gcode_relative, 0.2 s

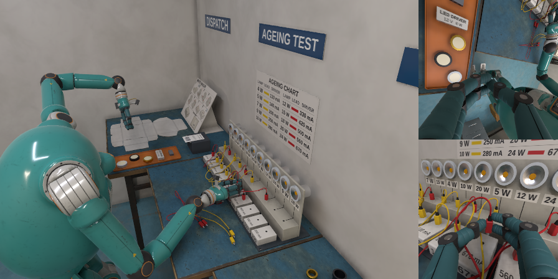R 648 -140 86, 98 18 -5, 18 -97 17, 6, tips 0 -11 144, 12 13 146, -12 12 145. L 360 395 230, -2 -51 -86, -3 -86 51, 0, tips 0 5 144, 12 -3 146, -12 -3 146. Base. Camera 36 -984 824, 44 78 -45, 86 -51 -3

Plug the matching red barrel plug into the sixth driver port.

T1 G91 G1 X-0.3 Y0.3 Z-0.3 A0.0 B0.0 C0.0 S0.0
T2 G91 G1 X0.0 Y0.0 Z0.0 A0.0 B0.0 C0.0 S0.5
